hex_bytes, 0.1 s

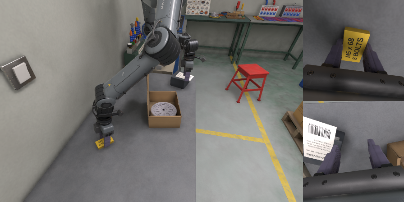R 232 546 954, 0 100 1, -5 1 -100, 60. L -230 653 512, -14 98 -10, 58 -1 -82, 44. Base. Camera 671, 0 62 78, 100 0 0

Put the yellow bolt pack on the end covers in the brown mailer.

8008008008008008005D87F77FE7BC8008008008EC800800800
